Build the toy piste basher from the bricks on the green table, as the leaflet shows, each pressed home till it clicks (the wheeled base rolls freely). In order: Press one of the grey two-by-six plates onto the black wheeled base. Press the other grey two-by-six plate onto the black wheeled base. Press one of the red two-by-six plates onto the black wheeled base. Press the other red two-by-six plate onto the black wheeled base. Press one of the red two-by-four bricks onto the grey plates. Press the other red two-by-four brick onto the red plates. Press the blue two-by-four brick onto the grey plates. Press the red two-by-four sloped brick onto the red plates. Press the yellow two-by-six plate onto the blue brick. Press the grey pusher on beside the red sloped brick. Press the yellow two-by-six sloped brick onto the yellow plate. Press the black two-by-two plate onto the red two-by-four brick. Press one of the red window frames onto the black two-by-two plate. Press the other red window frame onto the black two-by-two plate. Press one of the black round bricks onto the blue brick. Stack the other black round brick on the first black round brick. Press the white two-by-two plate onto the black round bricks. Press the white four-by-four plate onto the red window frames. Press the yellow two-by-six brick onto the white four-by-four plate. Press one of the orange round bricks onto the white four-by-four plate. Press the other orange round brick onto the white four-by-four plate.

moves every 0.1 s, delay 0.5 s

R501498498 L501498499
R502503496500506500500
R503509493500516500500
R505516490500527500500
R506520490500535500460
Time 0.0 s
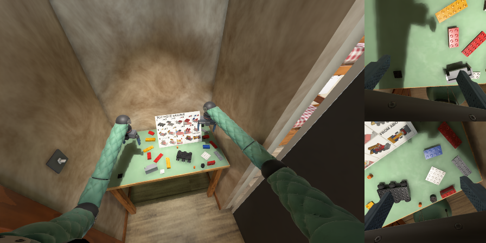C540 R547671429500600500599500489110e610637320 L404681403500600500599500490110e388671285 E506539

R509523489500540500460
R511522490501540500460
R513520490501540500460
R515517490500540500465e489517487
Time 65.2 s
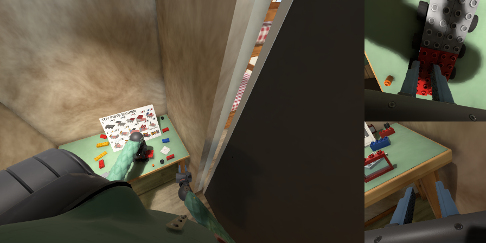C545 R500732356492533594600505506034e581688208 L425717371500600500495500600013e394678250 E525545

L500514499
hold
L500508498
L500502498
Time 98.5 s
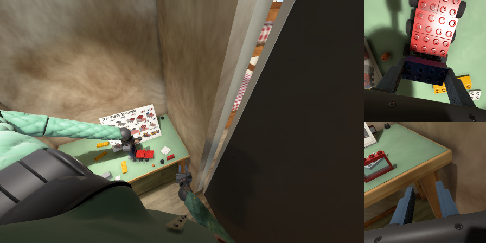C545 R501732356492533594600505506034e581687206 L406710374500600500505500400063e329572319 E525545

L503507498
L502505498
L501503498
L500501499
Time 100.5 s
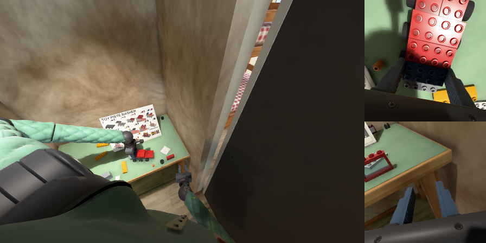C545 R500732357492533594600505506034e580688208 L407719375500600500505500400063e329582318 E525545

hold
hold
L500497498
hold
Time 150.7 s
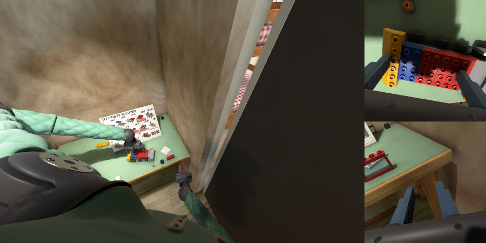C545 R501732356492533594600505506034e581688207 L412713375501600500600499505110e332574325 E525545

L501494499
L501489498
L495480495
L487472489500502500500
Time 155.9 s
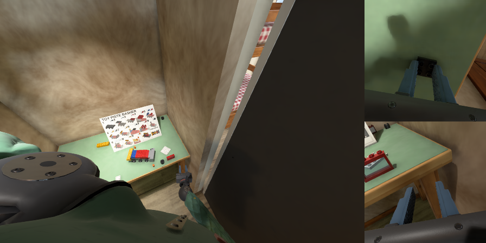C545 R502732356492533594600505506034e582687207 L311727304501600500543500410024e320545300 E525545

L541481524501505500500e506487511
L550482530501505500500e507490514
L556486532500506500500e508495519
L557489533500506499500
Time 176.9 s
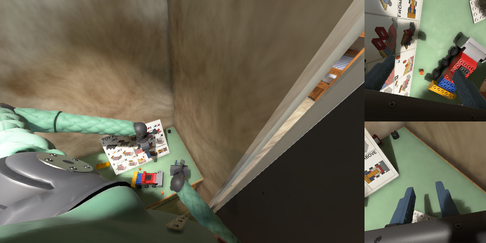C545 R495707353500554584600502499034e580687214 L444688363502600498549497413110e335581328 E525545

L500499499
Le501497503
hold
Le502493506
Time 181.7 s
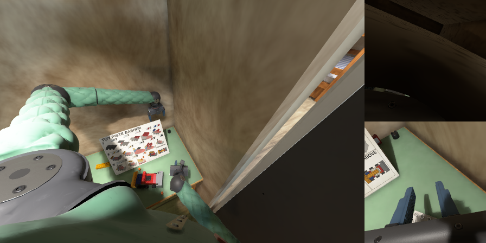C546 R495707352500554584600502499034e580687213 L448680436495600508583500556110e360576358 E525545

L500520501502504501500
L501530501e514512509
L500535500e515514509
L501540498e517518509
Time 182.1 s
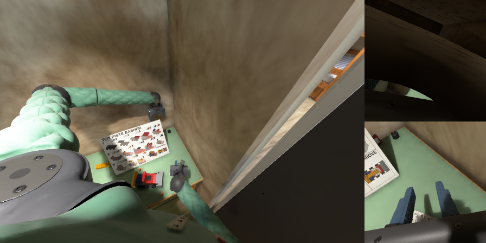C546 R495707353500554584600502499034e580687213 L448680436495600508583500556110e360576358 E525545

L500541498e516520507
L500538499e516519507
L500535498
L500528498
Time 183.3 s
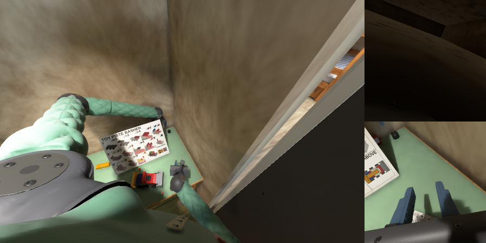C546 R495707353500554584600502499034e580687213 L448715436494599510585500553110e370590362 E525545

L500521498
L500513499
L500505499
L500500499500500500460
L501498498500500500460
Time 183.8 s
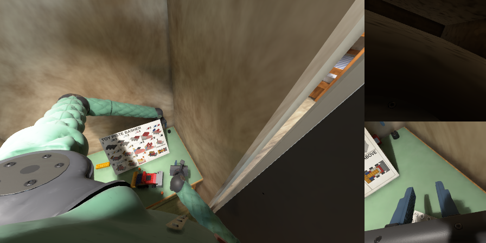C546 R495707353500554584600502499034e580687213 L448717437494599510585500553110e371591363 E525545

L501498499500500500460
L501498499500500501460
L500498499500500501460
L500498499500500500490
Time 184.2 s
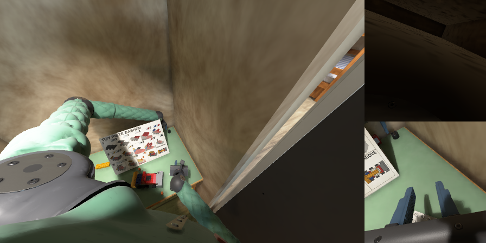C546 R495707353500554584600502499034e580687213 L448725436494599510585500553110e374595363 E525545

L500498499500500500490
L500498498500500500490
hold
hold
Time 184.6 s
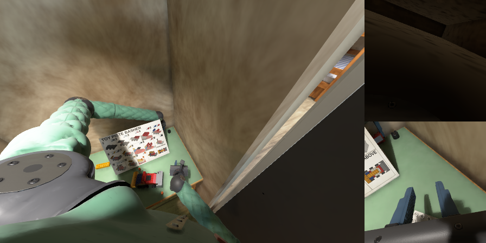C546 R495707353500554584600502499034e580687213 L448725437493599509585501553063e374595363 E525545

L501497499
L501489499e502495503
L501480499
L500475499
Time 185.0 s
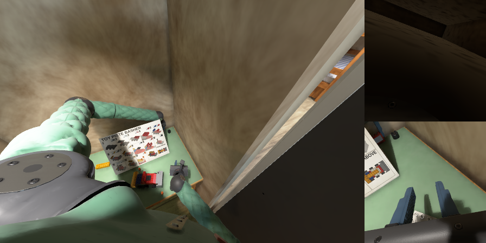C546 R495707353500554584600502499034e580687213 L448725436494599509585501553063e374595363 E525545

L500474498
L500467499
L501461499
L501457499e491484498
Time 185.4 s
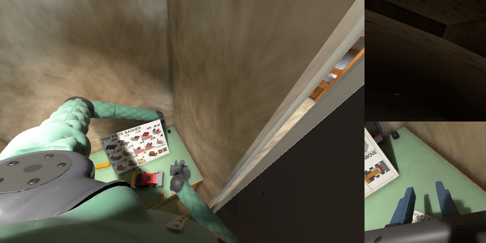C546 R495707353500554584600502499034e580687213 L448723436494599509585500553063e374594363 E525545

L501456499e492483499
L501455499e492484498
L500457499e492486497
L500456499e492485497
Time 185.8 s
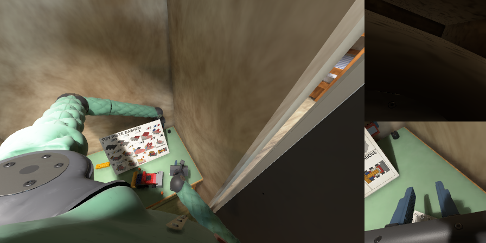C546 R495707353500554584600502499034e580687213 L448710436494599510585500553063e368587362 E525545

L500457497
L499456493
L497455487500501500500
L495451477499507500500
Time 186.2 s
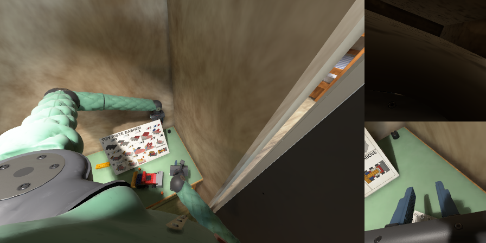C546 R495707353500554584600502499034e580687213 L448693436494599510585500553063e363579360 E525545

L492448468498514500500
L490448460498521500500
L490453454497526500500
L492462447497529500500
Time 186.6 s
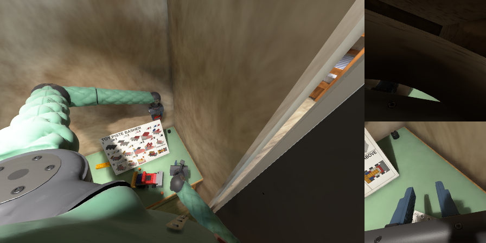C546 R495707353500554584600502499034e580687213 L447675435494599510585500553063e357573356 E525545

L494473442497531500500
L496491439497532500500
L499508439498531500500
L502523440498530500500
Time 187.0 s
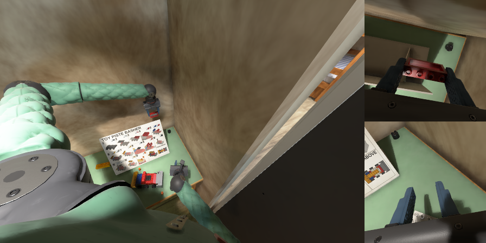C546 R495707353500554584600502499034e580687213 L444655421496599509595501532063e345565344 E525545

L504531443498528499500
L505537446499526499500
L506540448499525499500
L507542449499525499500
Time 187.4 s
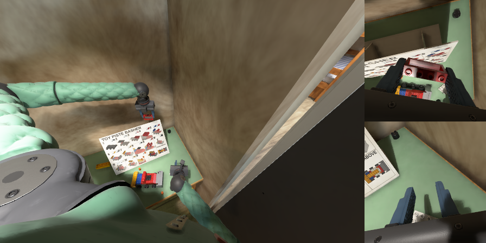C545 R495707353500554584600502499034e580687214 L441647398499600507599501488063e335561332 E525545

L507542451500525499500e504508506
L507542450500526498500
L508539450500527498500
L507538448500529499500
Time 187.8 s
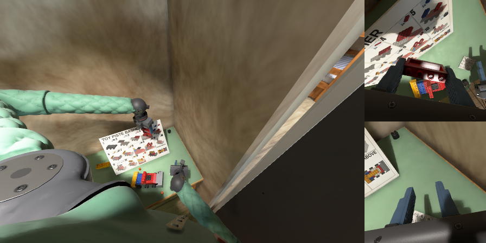C545 R495707353500554584600502499034e580687214 L443659378502600505589501454063e333561329 E525545

L508537447501533498500
L507535451501533497500
L507533456502531498500
L505532468501522499500
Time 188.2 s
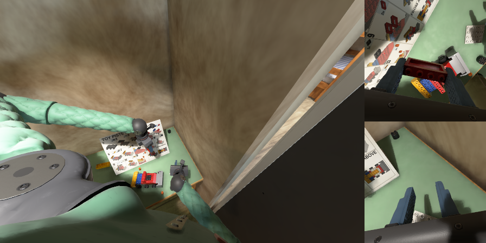C545 R495707353500554584600502499034e580687214 L446679355506600503563499422063e334566331 E525545

L503528480500512499500
L501517491
L500505496
hold
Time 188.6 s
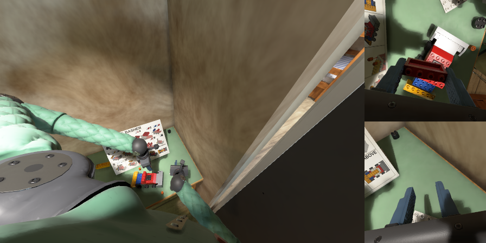C545 R495707353500554584600502499034e580687214 L448693337509600501526499403063e337572334 E525545

hold
L501503499501500500500
L501508499e504503505
L501508498e504503505
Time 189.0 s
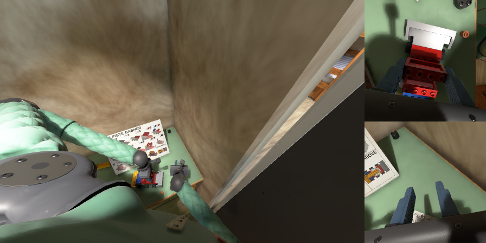C545 R495707353500554584600502499034e580687214 L450705328511599500505499400063e341579337 E525545

L501505498e503501504
L500503497
L500501498
L500501499
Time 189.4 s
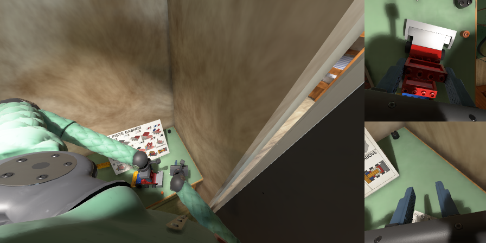C545 R495707353500554584600502499034e580687214 L450706328511599500505500400063e341579337 E525545

L500501500
L500502500
L500503501
L500508500
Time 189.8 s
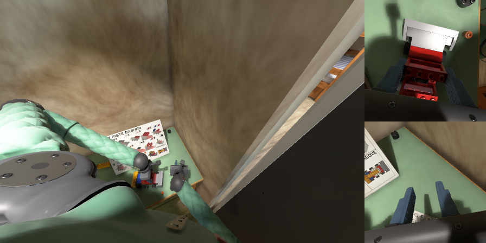C545 R495707353500554584600502499034e580687214 L450709327511599501505500400063e343581339 E525545

L500513500
L499516500
L499517500
hold
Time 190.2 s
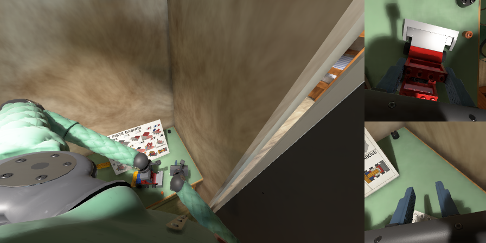C545 R495707354500554584600502499034e580687214 L450709328511599501505500400063e343581339 E525545

hold
L499504499
L499498499
L500497499
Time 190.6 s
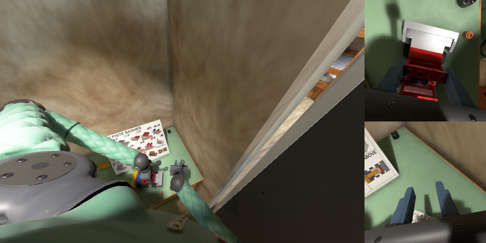C545 R495707354500554584600502499034e579688215 L450710328511599501505500400063e343582340 E525545

L501496499
hold
L501498498
hold
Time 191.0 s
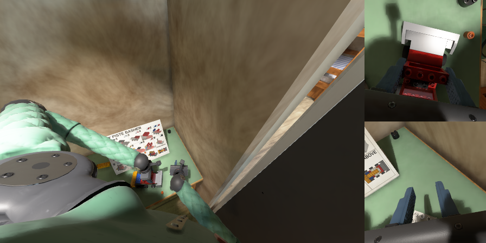C545 R495707354500554584600502499034e579688215 L449711328511599501505500400063e343582340 E525545

hold
L500498499
L500496499
L501495499
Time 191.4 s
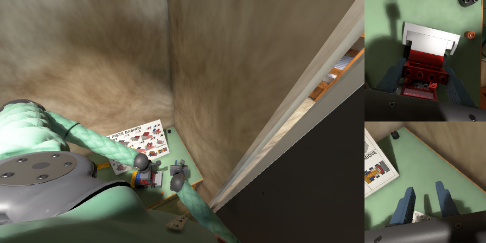C546 R495707353500554584600502499034e580687214 L450710328511599501505500400063e343582339 E525545

L501495499
hold
hold
hold
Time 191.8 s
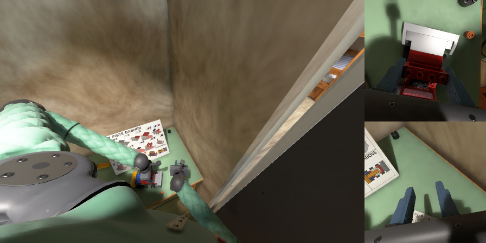C545 R495707353500554584600502499034e580687214 L450710328511599501505500400063e343581339 E525545

L500494498
L500490498
L500491499
hold
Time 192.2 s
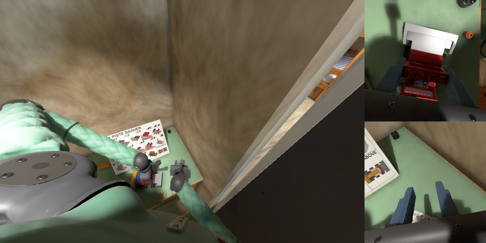C545 R495707353500554584600502499034e580687214 L450709328511599501505500400063e343581339 E525545

hold
hold
L500499499501500495500
L499498499501500490500
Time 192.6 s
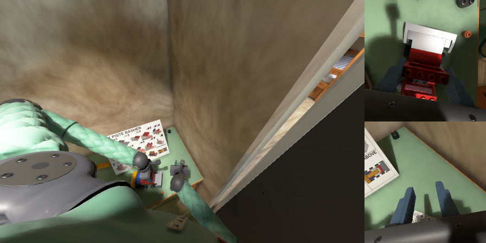C545 R495707353500554584600502499034e580687214 L450707328511599501505500400063e342580338 E525545

L498498498501500487500
L499498498501500487500
L500500499500500491500
L500503499
L501505499
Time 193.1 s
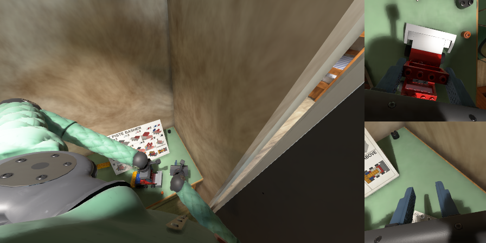C546 R495707353500554584600502499034e580687214 L449707328515599501505501400063e339578335 E525545

L501505499
L500505499
L500506499
L500505498
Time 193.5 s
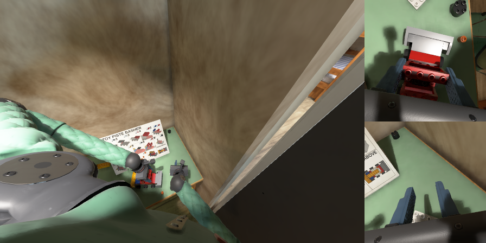C545 R495707354500554584600502499034e580687214 L449707328530595501505500400063e336575332 E525545

L500504498
L500502499
L500503499
hold
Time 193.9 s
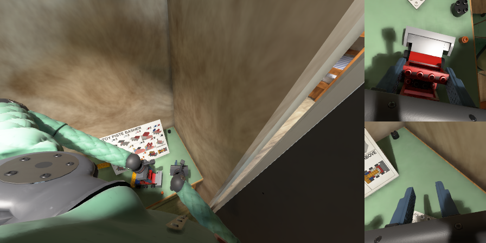C545 R495707353500554584600502499034e580687214 L449710328530595501505500400063e337576332 E525545

hold
L500500498
L500497498
L499497498
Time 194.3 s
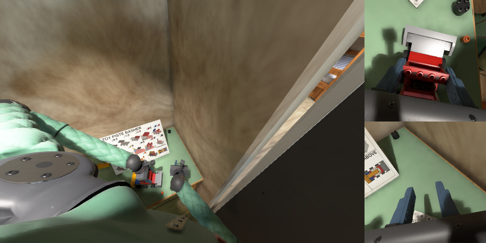C545 R495707354500554584600502499034e580687214 L449711328530595501505500400063e337577333 E525545

L499497497
L499498497
hold
L500500499
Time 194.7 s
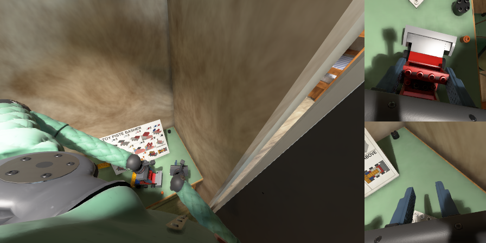C545 R495707354500554584600502499034e580688214 L449711328530595501505500400063e337577333 E525545

L501501499
L501501499
L500500500
L500501500
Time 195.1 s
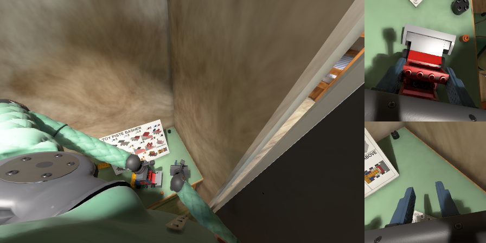C545 R495707353500554584600502499034e580687214 L449710327530595501505500400063e337576332 E525545

L500502500
L500507499
L500512499
L499515499
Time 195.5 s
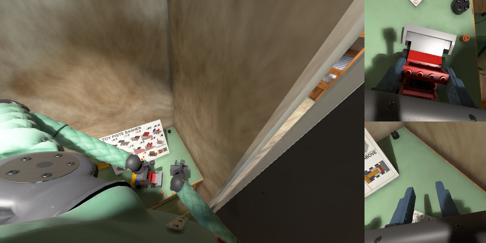C545 R495707354500554584600502499034e580687214 L449711328530595501505500400063e337577332 E525545

L499516499
L499514499500500501490
L499513499500500501490
L499507499500500501490
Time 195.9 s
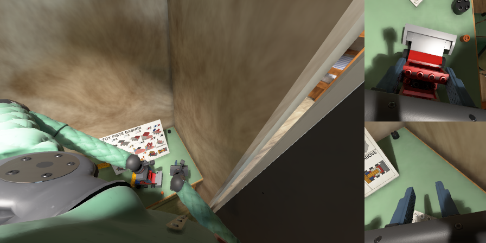C545 R495707354500554584600502499034e580687214 L449711328530595501505500400063e337577333 E525545

L500500499
L501498499
hold
hold
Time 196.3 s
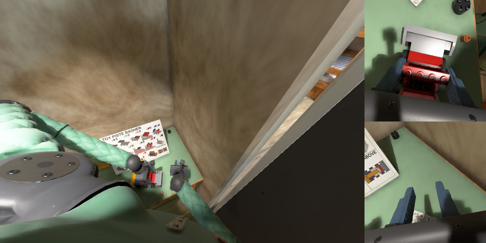C545 R495707354500554584600502499034e579688215 L448712329530595502505500400063e337577333 E525545

hold
hold
hold
hold
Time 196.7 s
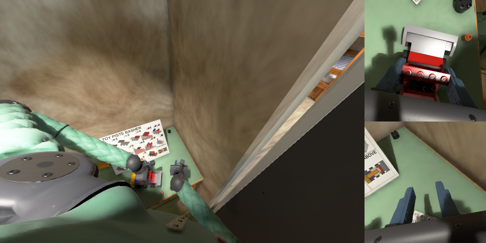C545 R495707354500554584600502499034e580687214 L448712328529596501505500400063e338577332 E525545

L500498499
L500496499
L500495499
L501495498
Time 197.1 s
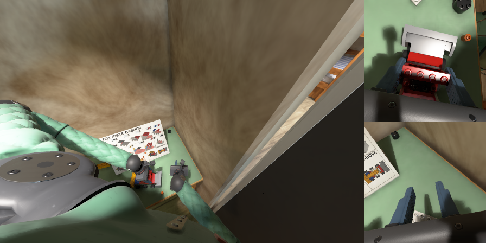C545 R495707354500554584600502499034e580687214 L448712328529596501505500400063e337578333 E525545

L501497498
hold
hold
L501494499
L501489498
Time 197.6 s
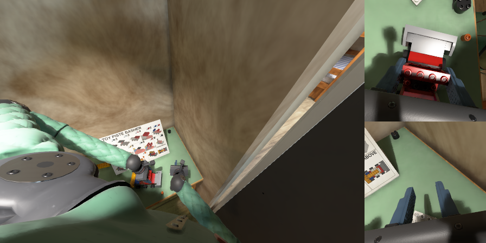C545 R495707353500554584600502499034e580687214 L448711328529596502505500400063e337577332 E525545

hold
L500496498
hold
hold
R510495487502501502500
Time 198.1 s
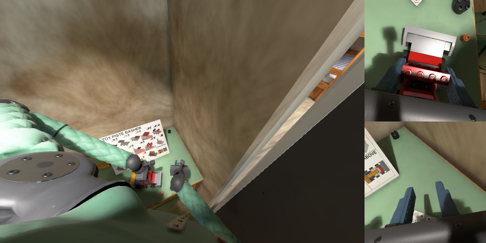C545 R495707353500554584600502499034e580687214 L448709328529596502505500400063e336576331 E525545

R520492474503501505500
R528496461504501507500e527495459
R532502457505502508500e529492453
R529507462505502507500e524492456 L501499498
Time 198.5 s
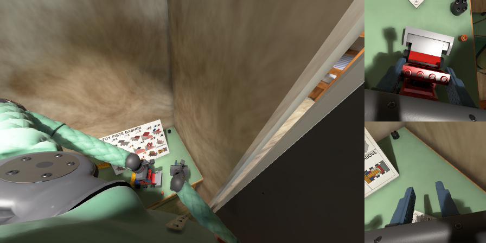C545 R495707354500554584600502499034e580687214 L448708328529596501505500400063e336575331 E525545

R522508471504501506500e516492465 Le502499504
R512505484503501503500e508496481
R504502494e501499495
Re498501502
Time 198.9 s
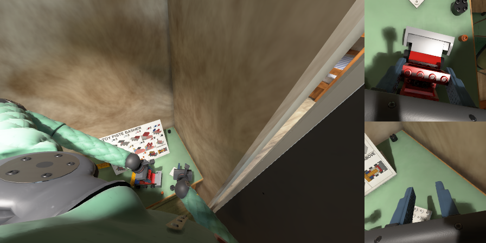C545 R504706342498550586600509497034e590685197 L448708327529596501505500400063e336575331 E525545

hold
hold
hold
R501498498
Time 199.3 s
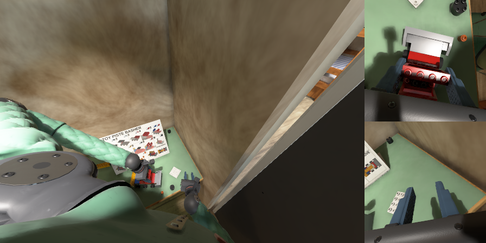C545 R511708333496546589599516496034e594683188 L448708328529596501505500400063e336575333 E525545

hold
hold
hold
L504481504
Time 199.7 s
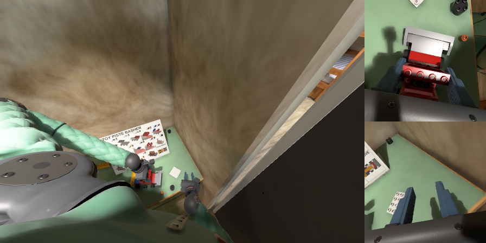C545 R511708333496546589599516496034e595683187 L448708328529596501505500400063e336575332 E525545

L509468512
L520477528500500498500
R500499498 L530500543500500496500
L535517551500500495500
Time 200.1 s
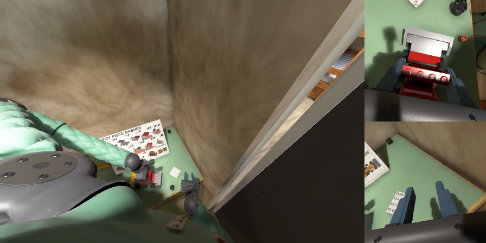C545 R511708333496546589599516496034e595683187 L448708328529596501505500400063e336575332 E525545

L533527549501500495500e531522534
L528535542501500496500
L522539533501500497500
L514540521
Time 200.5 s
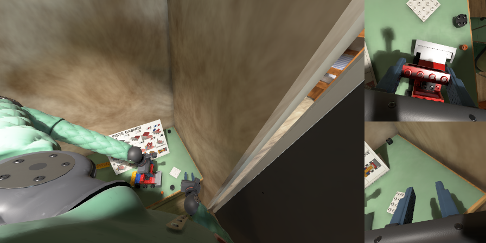C545 R511708333496546589599516496034e595683188 L456701340532595501504500400063e338574336 E525545

L507532510501500498500
L503519502
hold
hold
